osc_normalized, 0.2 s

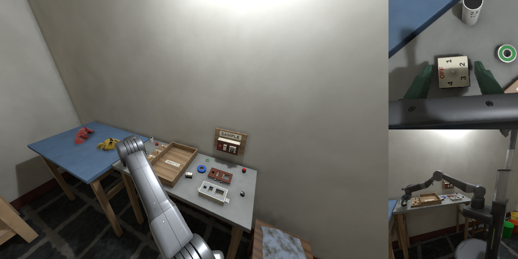R 805 437 38, 47 23 -85, 44 -90 0, 63. Base. Camera -76 -1 720, 88 -4 -47, -4 -100 0

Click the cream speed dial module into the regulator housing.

[-0.002, 0.002, -0.003, 0.000, 0.000, 0.000, 0.42, 0.000, 0.000, 0.000]
